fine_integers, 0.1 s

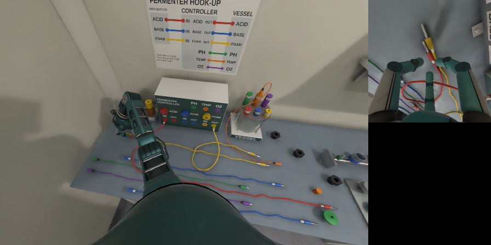R 530 286 48, 0 0 -100, 36 -93 0, 30, tips 0 -24 153, 20 12 152, -20 12 152. Base. Camera 105 0 695, 61 -1 -79, -1 -100 0
52984,28619,4776,30865,5761,-33,3007,0,-2370,15265,1998,1154,15246,-2011,1161,15223,0,0,0

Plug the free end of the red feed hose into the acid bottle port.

52588,28823,2965,30795,5876,-88,2994,0,-2371,15261,1995,1136,15241,-2027,1155,15219,5,0,-4
